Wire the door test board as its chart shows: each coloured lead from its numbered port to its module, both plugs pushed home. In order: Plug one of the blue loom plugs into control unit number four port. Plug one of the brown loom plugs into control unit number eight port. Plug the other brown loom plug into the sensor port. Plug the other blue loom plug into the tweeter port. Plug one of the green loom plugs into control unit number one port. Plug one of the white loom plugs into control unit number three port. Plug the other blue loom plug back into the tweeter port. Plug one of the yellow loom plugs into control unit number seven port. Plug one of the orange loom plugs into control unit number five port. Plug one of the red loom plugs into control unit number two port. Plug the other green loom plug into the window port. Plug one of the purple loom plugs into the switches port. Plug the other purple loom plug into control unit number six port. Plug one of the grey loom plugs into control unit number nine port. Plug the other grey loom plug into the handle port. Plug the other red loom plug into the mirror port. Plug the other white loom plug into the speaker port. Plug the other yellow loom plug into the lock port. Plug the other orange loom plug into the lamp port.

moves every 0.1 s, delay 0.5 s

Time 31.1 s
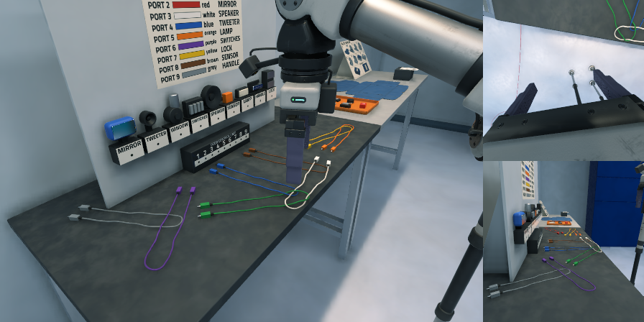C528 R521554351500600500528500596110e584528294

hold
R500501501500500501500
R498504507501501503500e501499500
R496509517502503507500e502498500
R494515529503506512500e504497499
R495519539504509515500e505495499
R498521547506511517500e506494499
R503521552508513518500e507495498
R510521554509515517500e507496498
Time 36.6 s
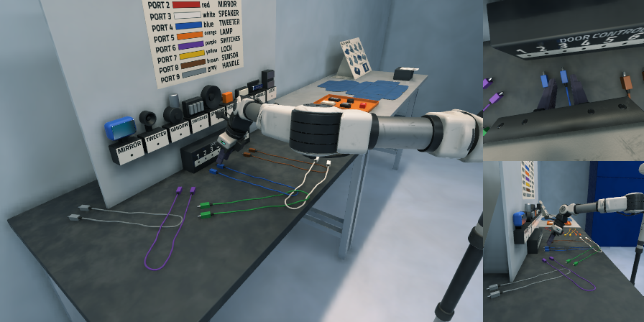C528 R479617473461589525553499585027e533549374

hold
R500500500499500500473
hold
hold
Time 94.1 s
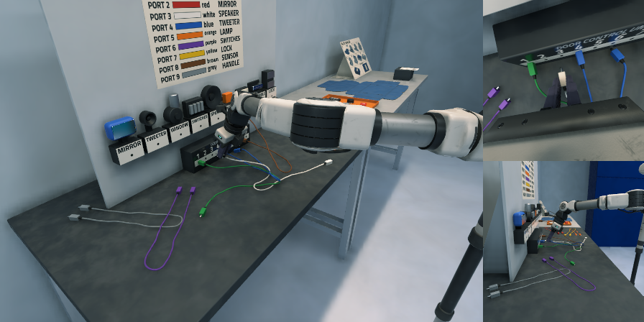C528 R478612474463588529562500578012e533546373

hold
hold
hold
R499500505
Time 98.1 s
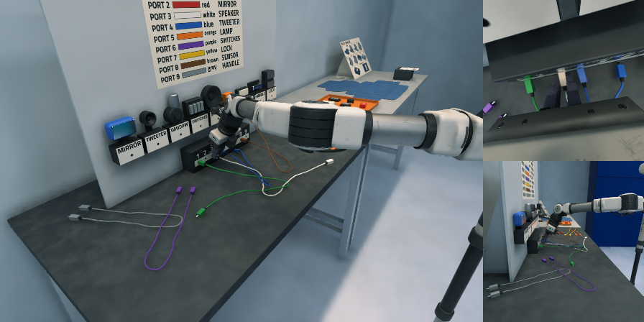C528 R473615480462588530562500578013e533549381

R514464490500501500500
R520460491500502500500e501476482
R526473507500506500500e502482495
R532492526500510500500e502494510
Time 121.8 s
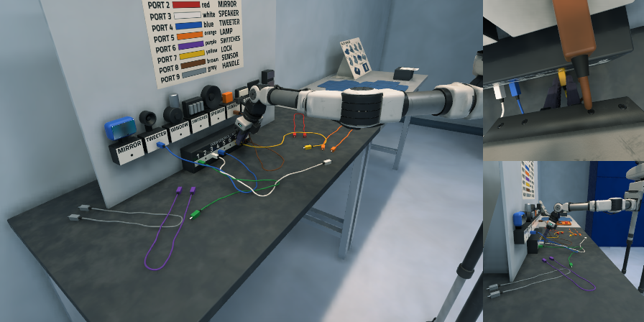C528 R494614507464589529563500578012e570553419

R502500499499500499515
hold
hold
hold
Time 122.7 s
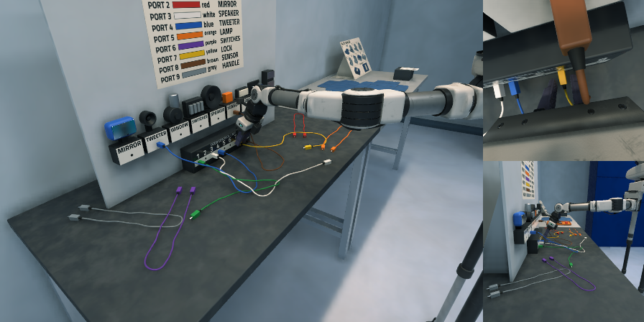C528 R494614507463588529562500578027e570553417

R518460476500498500500e508472468
R527461467500493500500e512470459
R538472461500487500500e516471455
R547484464500480499500e517473461
R554493471500474499500e516472473
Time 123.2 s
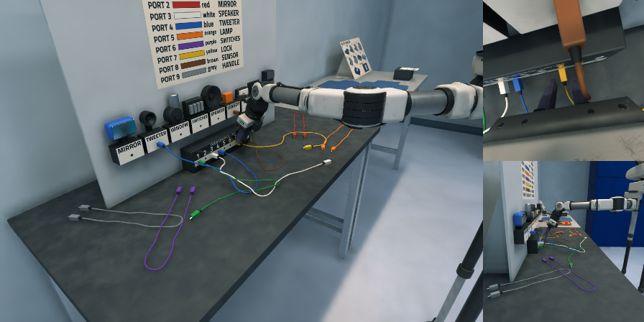C528 R495611506463588529562500578027e571552416

R558498484500469499500
R560502498499466500500
R561504509499465500500
R561505515500464500500e490487543
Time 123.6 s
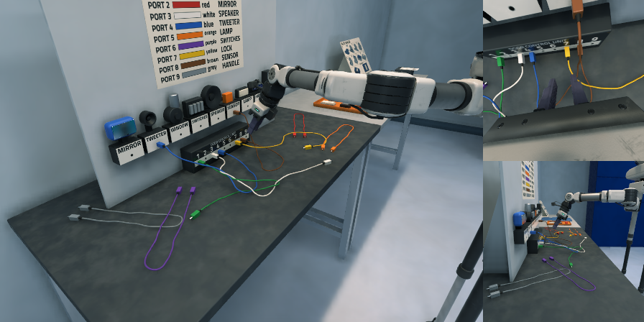C528 R506597494460588526554500584027e576540400

R561506518500464499500e489491551
R560507521500465499500e489497557
R557510522499468499500e491503558
R552511523499472500500e494507557
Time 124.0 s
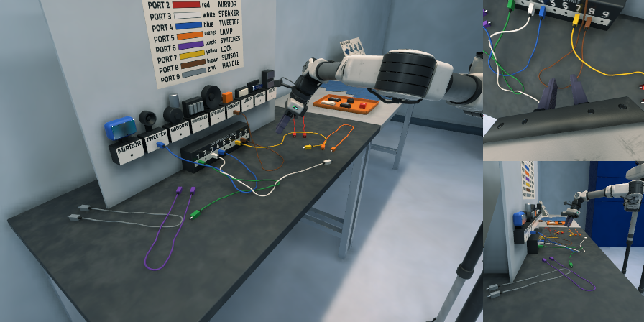C528 R533595487453588505510500600027e580530395

R546512522500476500500e496512550
R539512519500479500500e498512542
R530513515500484499500e500511533
R519514510500490499500
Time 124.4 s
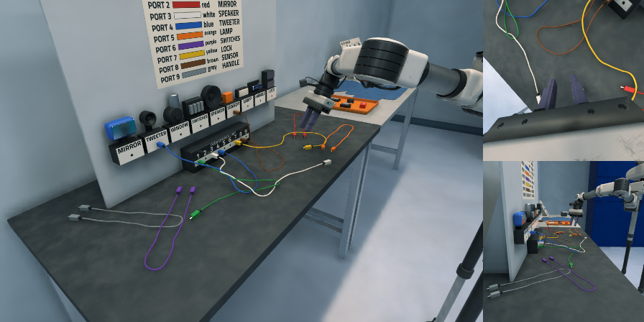C528 R557598495456588482461499592027e575527414

R510513505500495500500
R504510502500498500500
R501506501
R500503500
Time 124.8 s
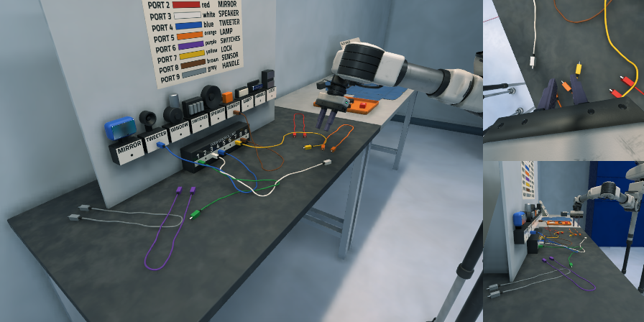C528 R575603504465588468433500574027e573530435

R500501500
R500501500
hold
hold
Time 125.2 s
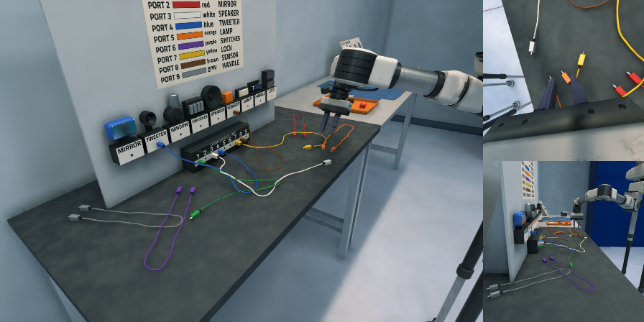C528 R578607506467588466428500569027e573534441

hold
R500504500500493500500e502494504
R499508500500486500500e504491510
R498510501500483500500e503496511
R498510501500484500500
R499511501500484500500e501503508
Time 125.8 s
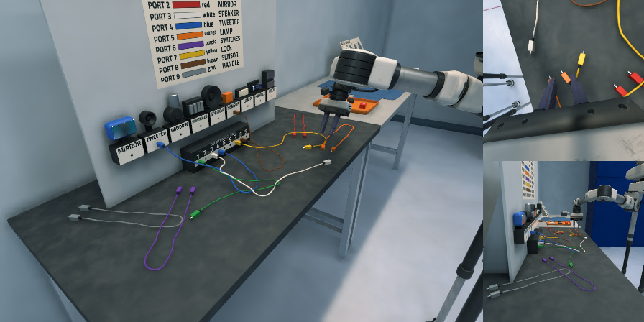C528 R578608506467588466428500569027e572535441

R500512501500484500500e512473517
R500513501501486500500e521454525
R499513501501490500500e524455526
R499513501501494500500e516476519
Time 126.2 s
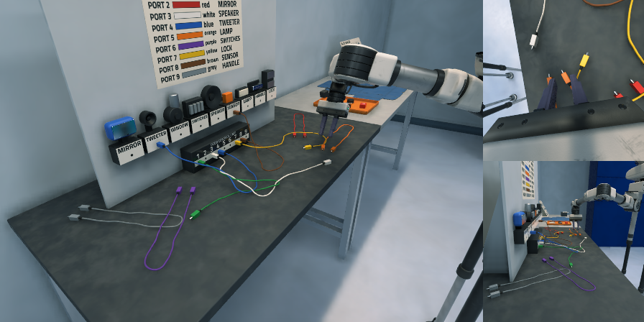C528 R578611506473588461418500557027e573532444

R499512501e507493511
R500508500e502500505
R500505500e500501501
R500502500e500500501
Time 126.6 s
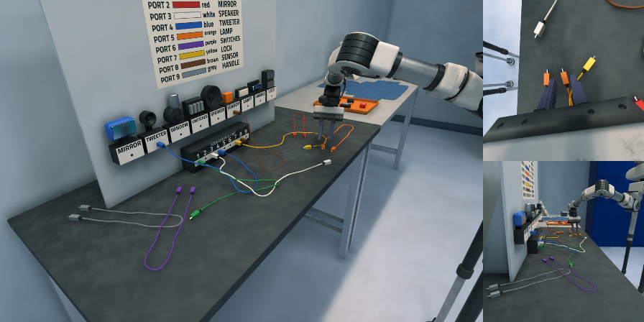C528 R578615506481588456408500540027e577524451

hold
hold
hold
R500501500500500500473
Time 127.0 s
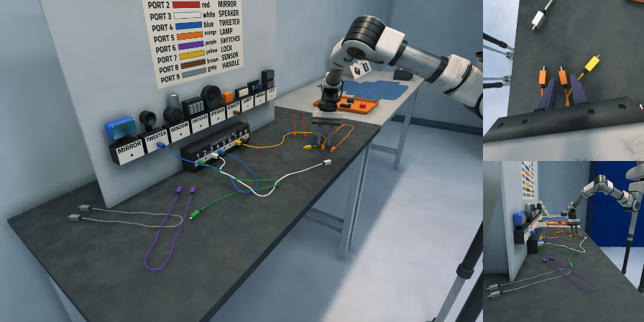C528 R577621507485588456406500533027e581518457

hold
R500500500
hold
hold
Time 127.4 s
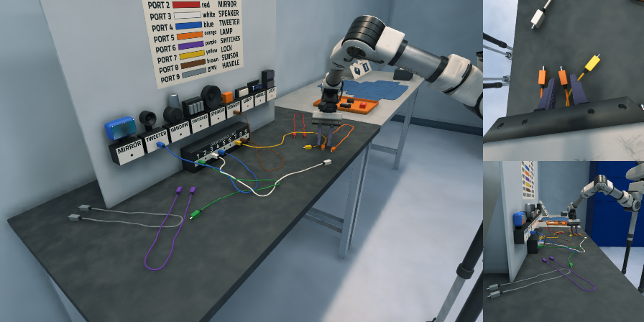C528 R577621507484588456406500533027e581518457

hold
hold
hold
R500491500e498500494
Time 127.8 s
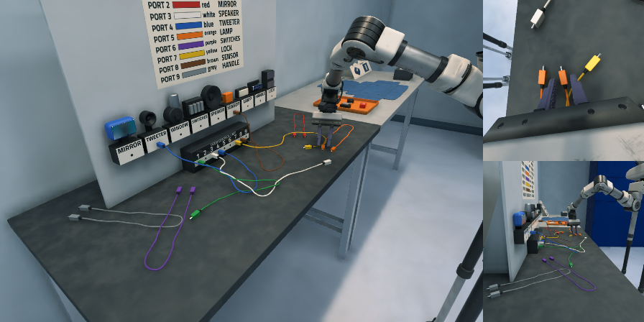C528 R577621507484588456406500533027e581518457

R500480500e496500488
R500471499e495500484
R501470499e495501485
R500480500e496502490
R500493500
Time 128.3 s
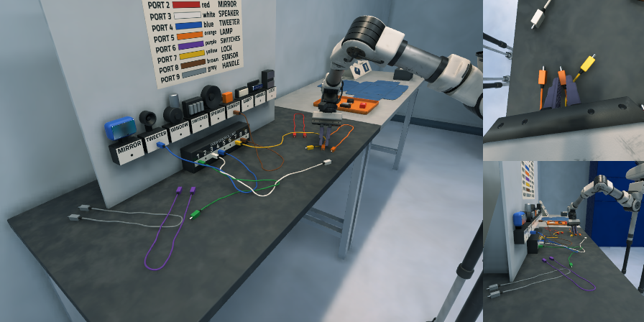C528 R577621507484588456406500533012e581518457

hold
hold
hold
hold
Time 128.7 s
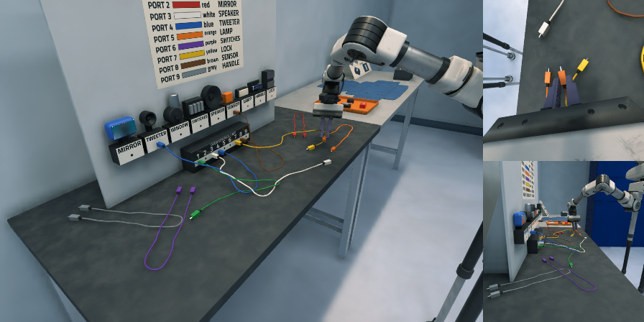C528 R577611507484589456406500533012e580518451

hold
hold
hold
hold
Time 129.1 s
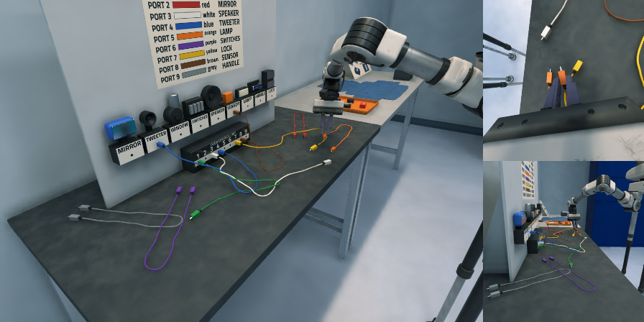C528 R577609507484588456406500533012e579519450

hold
hold
hold
hold
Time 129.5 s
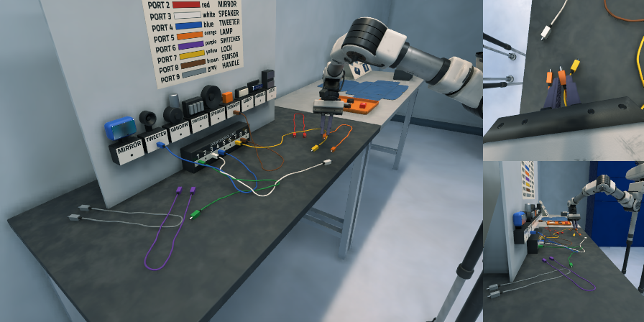C528 R577609507484588456406500533012e579519450

hold
hold
hold
hold
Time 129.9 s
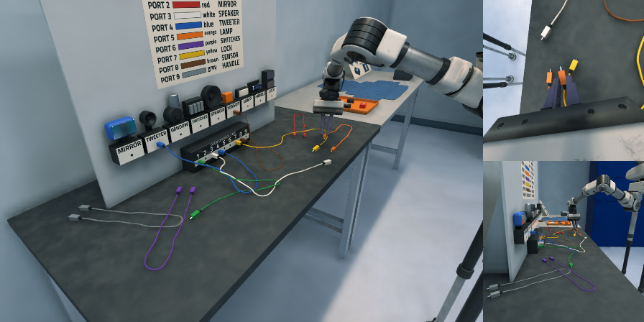C528 R577609507484588456406500533012e579519450

hold
R488498489500510500500e494505485
R475497478500522500500e487512464
R463496467500531500500e482521443
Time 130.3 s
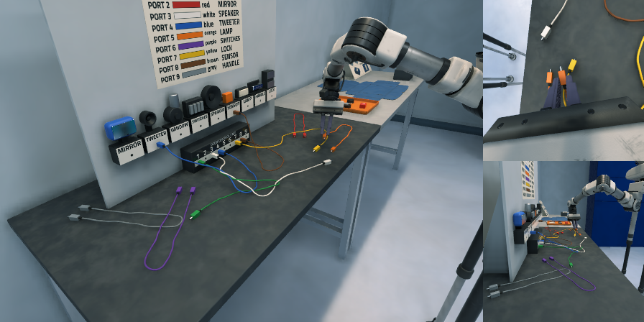C528 R577609507484588456406500533012e579519450

R456495463500537500500e488517434
R451495463500539500500e495514429
R449495467500540501500e503507431
R447497471500539501500e508507434
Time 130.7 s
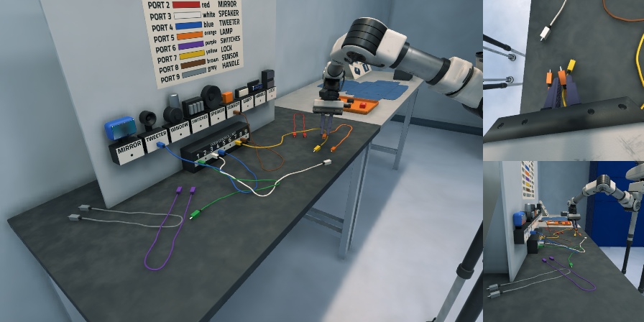C528 R576609505482588457407500538012e579519448

R445498473500539500500e511515437
R444498477500539500500
R443497481500539500500
R443496490500539501500e512510467
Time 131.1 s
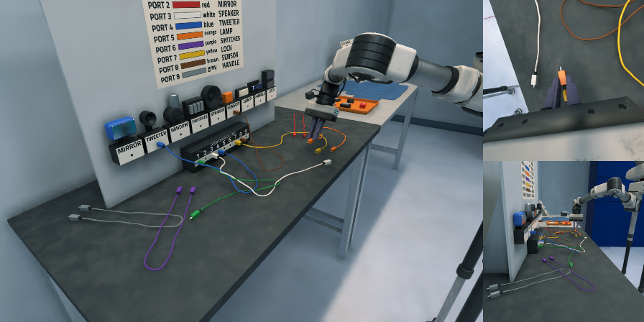C528 R559607491464589471437500577012e574526422

R442496498500539501500e505513483
R441496506500537500500e497519497
R442496512501534500500e490525510
R447498518501525500500e485523524
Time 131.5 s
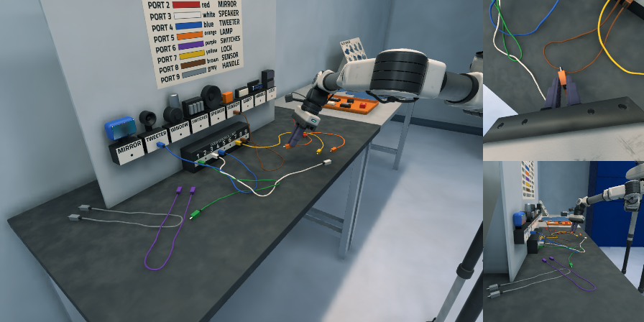C528 R537606479454589494487500599012e579531396

R455502522500515500500e483520534
R465509523e486516534
R475517520e489515530
R484520515e493513522
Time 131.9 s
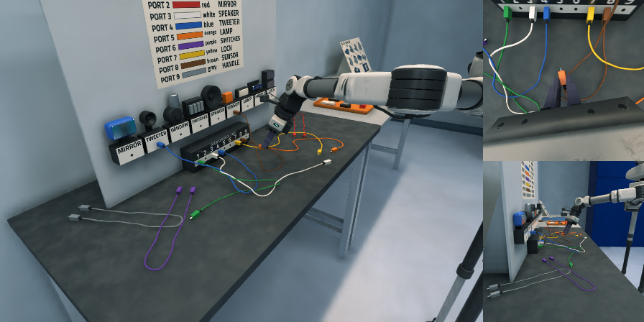C528 R513604477457589519541500591012e582537387

R491519510e496511514
R496513506
R499509503500500500500
R500505502
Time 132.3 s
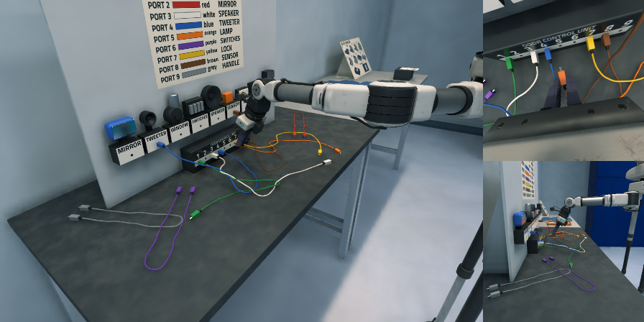C528 R494605483464589529562500578012e575546399

hold
hold
hold
hold
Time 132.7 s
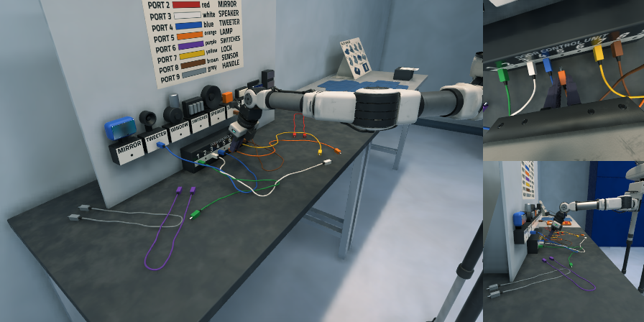C528 R488612487463589529562500578012e573550405

R498500506
R496500511
R494500511
R493500507
R493500505
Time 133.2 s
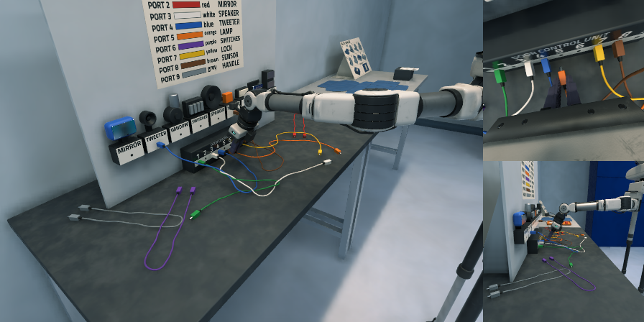C528 R488614488463588529562500578012e573551406

R494500505
R494500505
R494500506
R493500506501500501500
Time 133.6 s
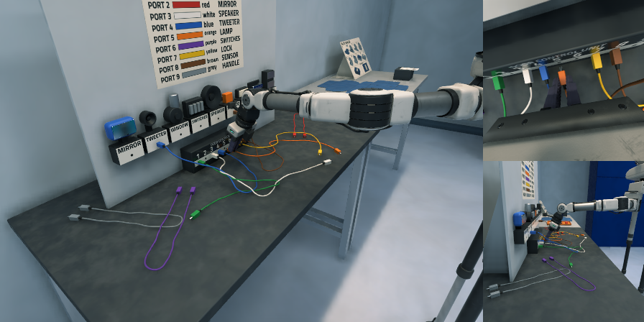C528 R486614491463589529562500578012e572552410

R493500507
R494500505
R495500504
hold
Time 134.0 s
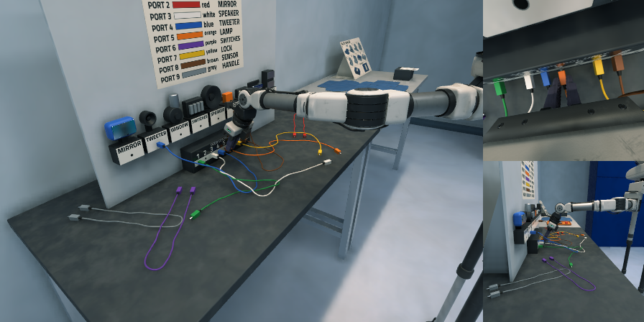C528 R484614493464589528562500578012e571553413

hold
R499500502
R501500499
R502500499
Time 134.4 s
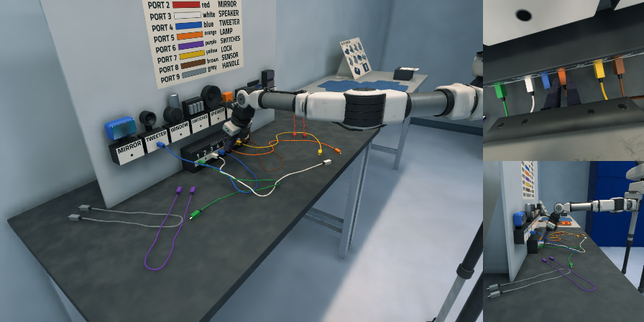C528 R483614494464589528562500578012e571553416

Re501497497
hold
hold
R502500499500501499515
hold
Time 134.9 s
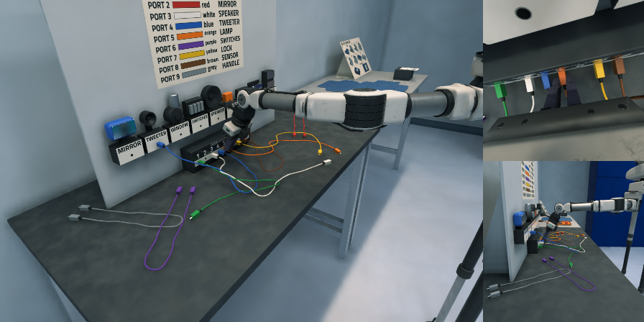C528 R483614494463588529562500578012e571553414

hold
hold
hold
hold
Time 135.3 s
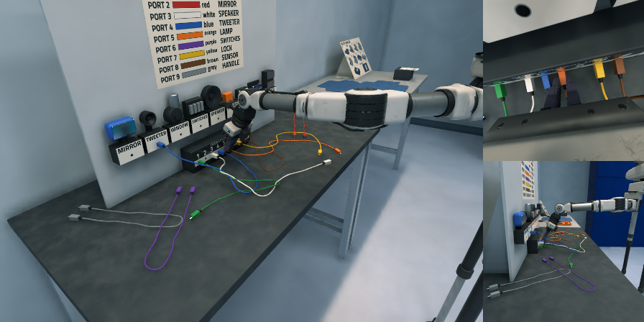C528 R483614494463588529562500578012e571553414

R500498500
R503489497
R509477493500499500500
R520466485500498500500e507474473
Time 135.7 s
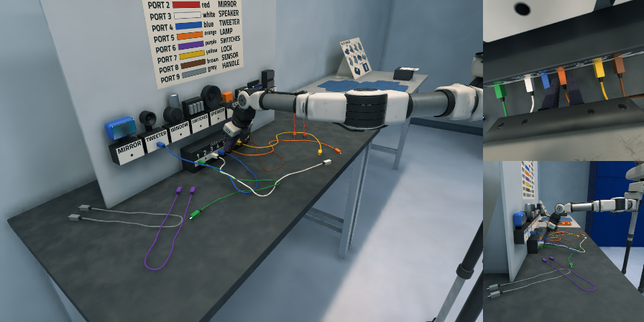C528 R483614493463588530563500578017e571553414

R531462478500495500500
R542471474500488500500
R551484477500481500500e518468463
R556494488499473499500e515466480
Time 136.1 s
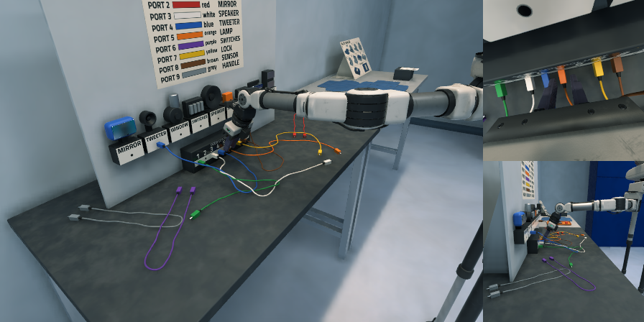C528 R484612493464588530563500578027e571552413

R557498501500467499500e507468503
R553501518500463499500e497475528
R547502532500461499500e488487549
R544502541500460499500e482505562
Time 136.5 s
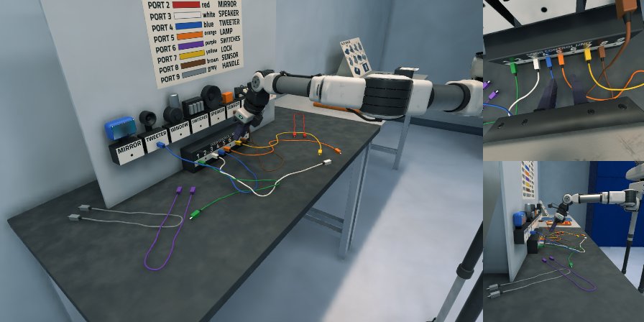C528 R496599485461588526556500583027e576540399

R543502543499460500500e484512568
R542503544499460500500e490511574
R541503545500459500500e498504578
R536505548500459500500e505506580
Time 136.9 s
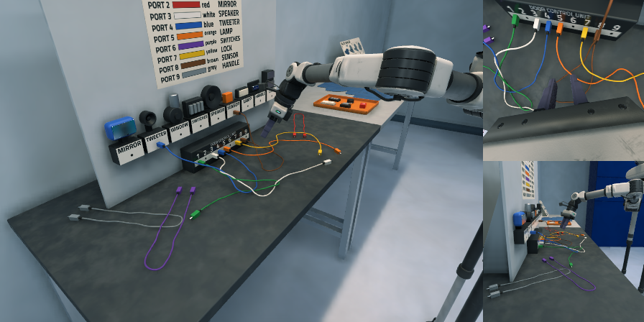C528 R516597484454588511522500598027e580528398

R531506550500459500500e510515579
R526508550500461499500e516519574
R521509547500465499500e523511569
R516509541500470500500e526508560
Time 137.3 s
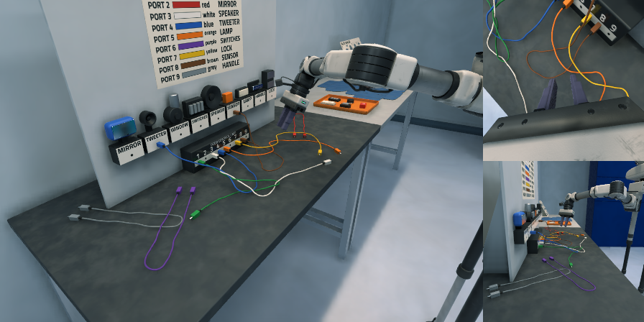C528 R534598500456588484466500594027e573530425

R513508535500475501500e524514549
R509511525500482501500e518518534
R505513515501489500500e511513520
R502512506501495500500e504509509
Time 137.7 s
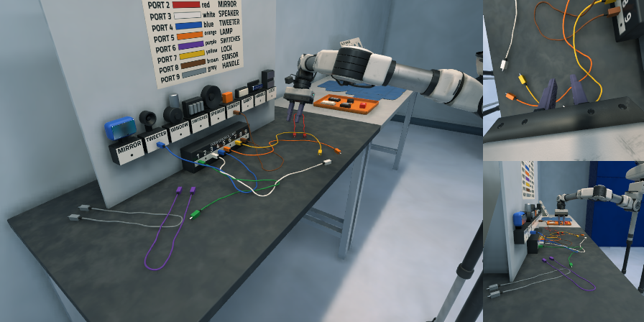C528 R549600523475588460416500554027e576535457

R500507502
R500504501
R500502500
R500502500
